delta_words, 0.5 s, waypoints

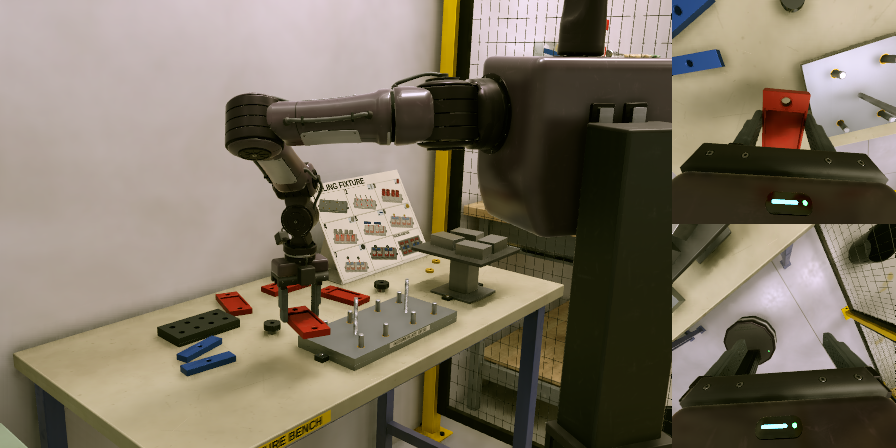R 636 388 1629, 0 100 0, 95 0 31, 110. L -68 540 1345, -1 100 0, 91 0 42, 59. Base. Camera 1500, 0 25 97, 100 -1 0

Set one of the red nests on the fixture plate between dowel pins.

R right 1 tipaway 0 L right 63 down 15 away 67 ccw 19 close 10 B500500500
